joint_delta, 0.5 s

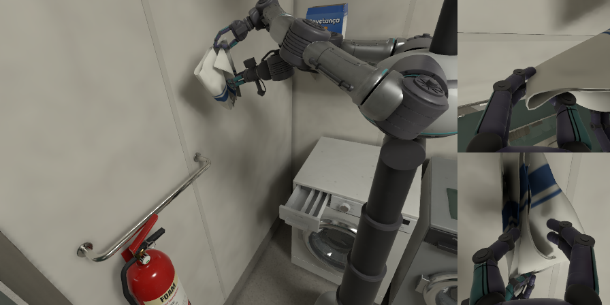R joints 98 -5 89 78 -155 -89 -11, 470 64 1582, 95 -10 -28, 5 98 -17, 26, tips 0 -19 96, 8 18 97, -8 18 97. L joints 116 -8 84 41 49 89 -105, 518 58 1681, 77 49 -41, -35 -21 -91, 0, tips 0 2 96, 8 -3 98, -8 -2 97. Torso joints 811. Camera 38 680 1803, 53 -65 -54, -82 -56 -13

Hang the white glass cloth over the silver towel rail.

R515499481494519514512499t500500500i500500500m500500500 L501498500495501499497500t500469467i500530475m500527479 T499
